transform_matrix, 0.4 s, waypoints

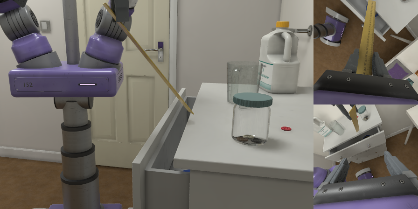R 456 -17 292, 4 77 -63, 92 -28 -28, 94. L 484 247 266, -1 5 -100, 96 29 1, 36. Camera 1184 319 246, -97 2 -26, 2 100 0
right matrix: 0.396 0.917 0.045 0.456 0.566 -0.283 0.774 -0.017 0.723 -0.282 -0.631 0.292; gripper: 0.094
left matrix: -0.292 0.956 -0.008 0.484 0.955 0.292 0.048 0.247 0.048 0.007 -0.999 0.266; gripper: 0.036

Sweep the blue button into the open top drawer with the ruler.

right matrix: 0.396 0.917 0.045 0.456 0.566 -0.282 0.774 -0.017 0.723 -0.282 -0.631 0.292
left matrix: -0.110 0.994 0.007 0.476 0.965 0.105 0.241 0.321 0.239 0.033 -0.970 0.246; gripper: 0.000
